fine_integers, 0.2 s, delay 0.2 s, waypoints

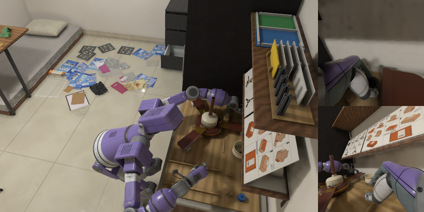R 494 -144 930, 3 82 -57, 85 28 44, 11, tips 15 28 124, 15 65 125, 7 44 74, -10 40 66. L 805 328 809, 25 -43 -87, -87 -49 0, 20, tips 15 -21 124, 15 -70 125, 7 -44 68, -10 -41 60. Base. Camera 454 -946 2181, -17 69 -71, 97 23 -1
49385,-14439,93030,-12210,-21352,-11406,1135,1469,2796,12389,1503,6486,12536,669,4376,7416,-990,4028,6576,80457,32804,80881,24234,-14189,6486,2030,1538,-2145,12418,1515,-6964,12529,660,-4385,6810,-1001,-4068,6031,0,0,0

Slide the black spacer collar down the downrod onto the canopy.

49431,-14510,93005,-12196,-21343,-11400,1145,1456,2807,12387,1476,6563,12531,664,4390,7423,-993,4050,6500,80261,33031,81382,24161,-14157,6577,574,1585,-3146,12249,1615,-6041,12352,660,-4385,6510,-1001,-4168,5731,0,-43,-2
